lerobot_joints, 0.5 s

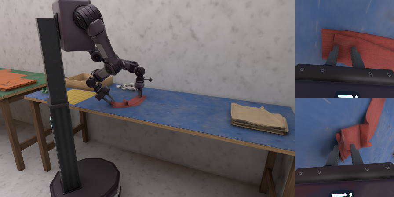R joints 28 -4 -105 71 -67 -96 102, 258 32 31, 61 -27 -74, 68 -30 67, 27. L joints 30 0 -28 46 -38 -68 18, 521 69 16, 1 0 -100, -68 -73 -1, 30. Torso joints 908. Base. Camera -232 -1310 576, 48 81 -35, 86 -51 0
{"right_j1.pos": 27.9, "right_j2.pos": -4.1, "right_j3.pos": -104.7, "right_j4.pos": 70.6, "right_j5.pos": -66.9, "right_j6.pos": -96.5, "right_j7.pos": 101.8, "right_grip.pos": 25, "left_j1.pos": 29.5, "left_j2.pos": 0.4, "left_j3.pos": -28.3, "left_j4.pos": 45.8, "left_j5.pos": -37.7, "left_j6.pos": -67.5, "left_j7.pos": 17.8, "left_grip.pos": 27, "t1.pos": 907.6, "forward.pos": 0.0, "left.pos": 0.0, "turn_left.pos": 0.0}

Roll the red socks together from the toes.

{"right_j1.pos": 23.1, "right_j2.pos": -0.2, "right_j3.pos": -94.9, "right_j4.pos": 78.1, "right_j5.pos": -70.8, "right_j6.pos": -99.7, "right_j7.pos": 97.4, "right_grip.pos": 36, "left_j1.pos": 29.5, "left_j2.pos": 0.3, "left_j3.pos": -28.4, "left_j4.pos": 45.3, "left_j5.pos": -37.5, "left_j6.pos": -67.3, "left_j7.pos": 17.7, "left_grip.pos": 27, "t1.pos": 907.4, "forward.pos": 0.0, "left.pos": 0.1, "turn_left.pos": 0.0}
